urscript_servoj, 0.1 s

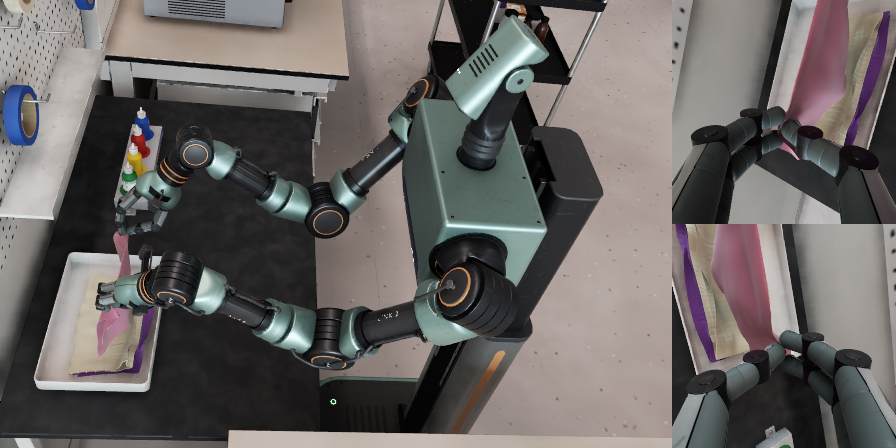R joints 33 -13 93 2 -90 7, 674 -99 206, 57 26 -78, 82 -12 56, 0, tips 0 -8 143, 12 5 146, -12 5 145. L joints 32 -14 94 4 -89 10, 671 88 207, 57 -31 -76, -82 -19 -53, 0, tips 0 7 144, 12 -7 145, -12 -7 146. Torso joints 725. Base. Camera 430 845 1288, -13 -67 -73, -99 4 14
servoj([0.5766, -0.2333, 1.6217, 0.0303, -1.5696, 0.1147]) # right
rq_move(255) # right
set_thumb([0.000, -0.008, 0.143]) # right
set_index([0.012, 0.005, 0.146]) # right
set_middle([-0.012, 0.005, 0.145]) # right
servoj([0.5628, -0.2386, 1.6333, 0.0730, -1.5581, 0.1817]) # left
rq_move(255) # left
set_thumb([0.000, 0.007, 0.144]) # left
set_index([0.012, -0.007, 0.145]) # left
set_middle([-0.012, -0.007, 0.146]) # left
set_torso([0.725])
set_base([0.000, 0.000, 0.0000])

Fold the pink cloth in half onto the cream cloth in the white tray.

servoj([0.5797, -0.2318, 1.6161, 0.0317, -1.5672, 0.1154]) # right
set_thumb([0.000, -0.004, 0.141]) # right
set_index([0.012, -0.001, 0.144]) # right
set_middle([-0.012, 0.002, 0.144]) # right
servoj([0.5659, -0.2371, 1.6277, 0.0747, -1.5556, 0.1825]) # left
set_thumb([0.000, 0.002, 0.142]) # left
set_index([0.012, -0.002, 0.143]) # left
set_middle([-0.012, -0.004, 0.144]) # left
